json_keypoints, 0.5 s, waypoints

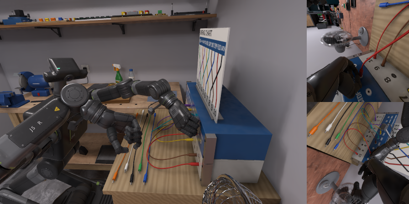R 511 -338 196, 56 -61 -56, 54 78 -31, 12, tips 17 28 107, 17 66 108, 6 43 74, -10 41 66, -21 39 59. L 722 -166 152, 81 6 -58, 3 99 14, 0, tips 18 -41 105, 19 -52 107, 7 -43 70, -10 -41 62, -21 -39 56. Base. Camera 612 -694 513, -9 91 -41, 100 8 -4
{"right": {"points": [443.5, -264.3, 263.2, 502.3, -350.1, 201.4, 519.8, -325.0, 191.5], "thumb": [17.2, 27.6, 106.6], "index": [17.4, 66.0, 107.7], "middle": [6.2, 43.4, 73.8], "ring": [-9.8, 40.6, 65.9], "little": [-20.9, 39.1, 59.2]}, "left": {"points": [624.7, -173.3, 221.8, 722.4, -156.5, 153.5, 721.7, -176.3, 150.6], "thumb": [17.6, -41.2, 104.6], "index": [19.2, -52.1, 106.9], "middle": [6.7, -42.9, 69.8], "ring": [-9.7, -40.5, 62.1], "little": [-21.3, -39.0, 56.2]}, "base": [0.0, 0.0, 0.000]}

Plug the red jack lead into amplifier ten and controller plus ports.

{"right": {"points": [444.8, -264.6, 262.9, 503.6, -350.4, 200.9, 521.0, -325.3, 191.0], "thumb": [17.2, 27.7, 106.6], "index": [17.3, 65.6, 107.6], "middle": [6.2, 44.3, 73.2], "ring": [-9.8, 40.6, 66.0], "little": [-20.6, 39.1, 59.2]}, "left": {"points": [626.4, -173.4, 221.0, 724.0, -156.5, 152.5, 723.4, -176.3, 149.6], "thumb": [20.6, -59.7, 91.8], "index": [23.1, -33.5, 93.1], "middle": [6.6, -42.9, 70.8], "ring": [-9.8, -40.2, 62.9], "little": [-20.3, -39.4, 56.6]}, "base": [0.0, -0.1, 0.000]}
